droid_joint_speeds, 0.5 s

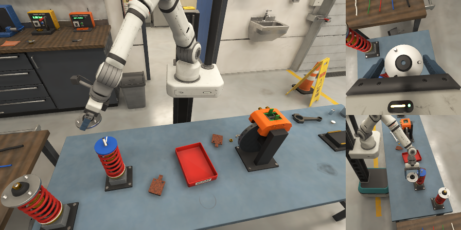R joints 35 32 102 -53 34 -88, 512 -437 1062, 5 -57 -82, -100 -9 0, 99. Torso joints 583. Base. Camera 1017 -105 1528, -74 1 -67, 1 100 1

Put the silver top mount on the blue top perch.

[-0.32, 0.04, -0.15, 0.12, 0.14, -0.04, 0.26, 0.000, 0.000, 0.000, 0.000]
